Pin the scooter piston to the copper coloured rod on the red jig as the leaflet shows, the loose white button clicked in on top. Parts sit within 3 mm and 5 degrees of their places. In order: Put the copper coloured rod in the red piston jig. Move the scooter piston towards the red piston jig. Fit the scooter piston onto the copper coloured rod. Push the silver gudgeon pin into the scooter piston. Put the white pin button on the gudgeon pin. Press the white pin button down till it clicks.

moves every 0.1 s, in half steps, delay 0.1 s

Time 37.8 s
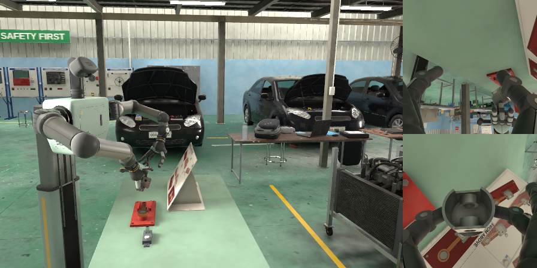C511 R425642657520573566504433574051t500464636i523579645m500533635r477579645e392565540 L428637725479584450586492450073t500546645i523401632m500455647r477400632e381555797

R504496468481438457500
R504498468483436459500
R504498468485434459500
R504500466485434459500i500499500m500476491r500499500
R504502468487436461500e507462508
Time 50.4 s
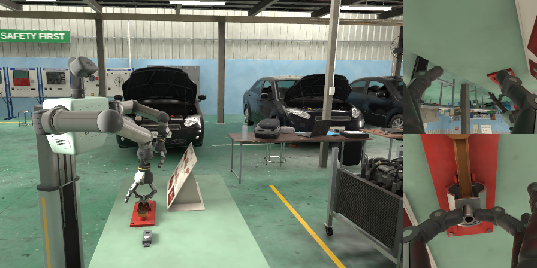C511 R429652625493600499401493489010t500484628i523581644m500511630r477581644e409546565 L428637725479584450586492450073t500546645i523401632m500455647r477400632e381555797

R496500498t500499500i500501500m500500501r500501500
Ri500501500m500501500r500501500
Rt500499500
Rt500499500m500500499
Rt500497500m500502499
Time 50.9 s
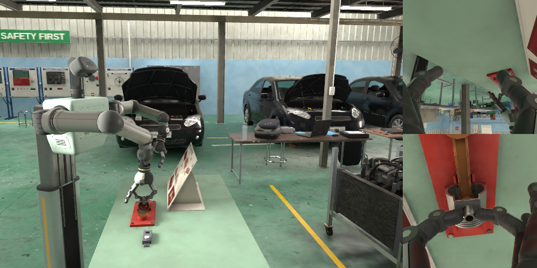C511 R429653625493600499401493488013t500483629i523581644m500513631r477581644e409547565 L428637725479584450586492450073t500546645i523401632m500455647r477400632e381555797

Rt500494500i500507496m500507499r500507496
Ri500512493r500512493
Rt500498500i500516489m500504500r500516489
Ri500514490r500514490
Rt500501500i500508493r500508493
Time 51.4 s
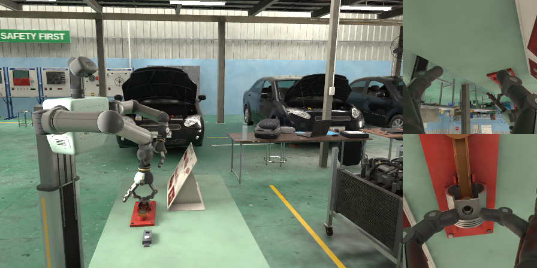C511 R429653625493600499401493488024t500478629i523594636m500519630r477594636e409547565 L428637725479584450586492450073t500546645i523401632m500455647r477400632e381555797

Ri500506495m500500501r500506495
hold
hold
R500490496i500501499r500501499
R499480490
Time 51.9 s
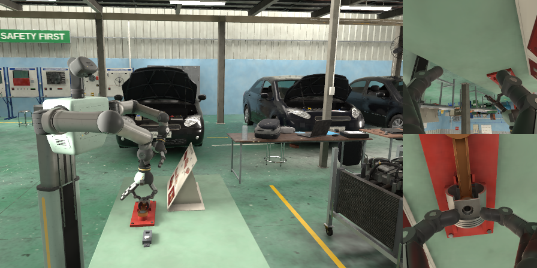C511 R429653625493600499401493488023t500478629i523602630m500520631r477602630e409547565 L428637725479584450586492450073t500546645i523401632m500455647r477400632e381555797

R504474470
R510472445e479472463
R518478416500500502500e473474454
R523488396500500504500e466484442
R526494388500500504500e464490442
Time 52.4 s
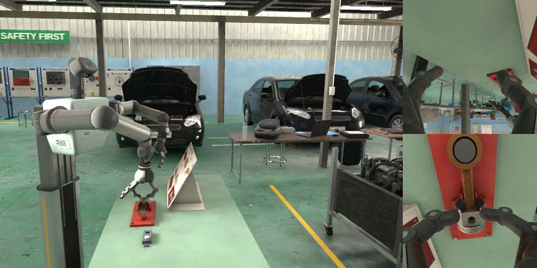C511 R432647610492600499401492488023t500478629i523603629m500520631r477603629e402541553 L428637725479584450586492450073t500546645i523401632m500455647r477400632e381555797

R526498382e464490450
R524498386500500502500
R526500384498500504500
R524504386498500504500
R524512388
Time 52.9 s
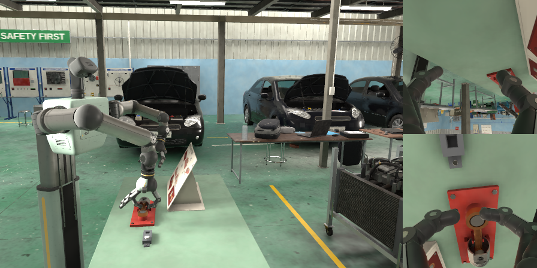C511 R440647578489599499401489488023t500478629i523603629m500520631r477603629e393539542 L428637725479584450586492450073t500546645i523401632m500455647r477400632e381555797

R523528396500500502500
R519544406498502504500
R511552433
R505552458e506542502
R498540476e502538498
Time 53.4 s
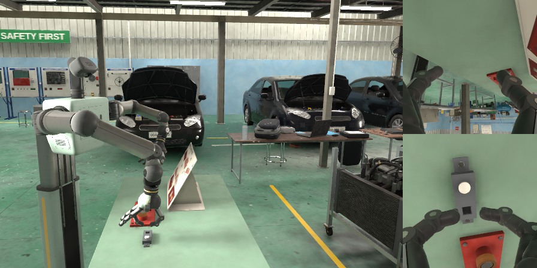C511 R445657554486599499402486489023t500478629i523603629m500520631r477603629e394547541 L428637724479584450586492450073t500546645i523401632m500455647r477400632e381555797

R495524490
R496510498
hold
hold
hold
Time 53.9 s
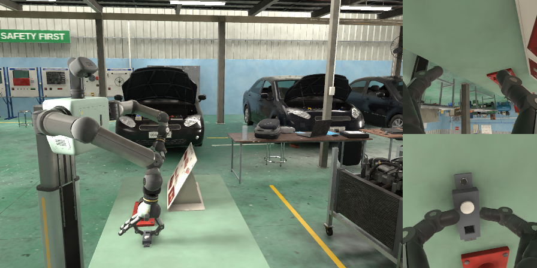C511 R445662553486599498402486489023t500478629i523603629m500520631r477603629e393550540 L428637725479584450586492450073t500546645i523401632m500455647r477400632e381555797

R498506500
R498514498t500502501m500498500
R498516498t500505501m500495500
R498514500t500505500m500495500
R498508500t500504500m500495500
Rt500503500m500495500
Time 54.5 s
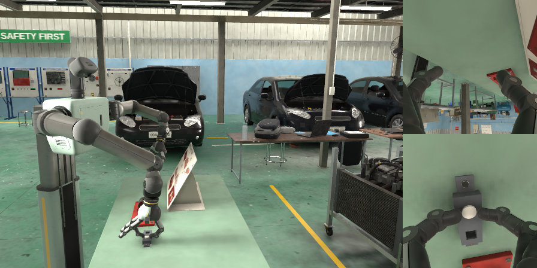C511 R446665553486599498402486489016t500482629i523603629m500516631r477603629e394552541 L428637725479584450586492450073t500546645i523401632m500455647r477400632e381555797

Rt500498500m500498499
Rt500500499i500497503m500495497r500497503
Ri500494505m500495497r500494505
Rt500502499i500494505m500494497r500494505
Ri500494505m500495498r500494505
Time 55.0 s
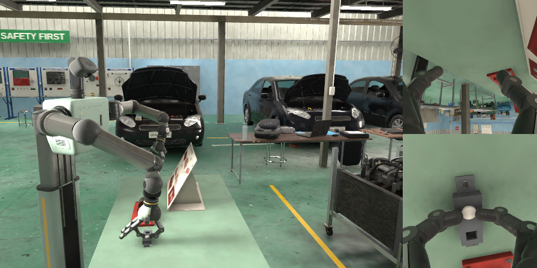C511 R446665553486599498402486489014t500482628i523599632m500514630r477599632e394553541 L428637725479584450586492450073t500546645i523401632m500455647r477400632e381555797

Ri500494505r500494505
R498500498i500493505r500493505
R498498498i500496503r500496503
R498496500
R498492500i500498501r500498501
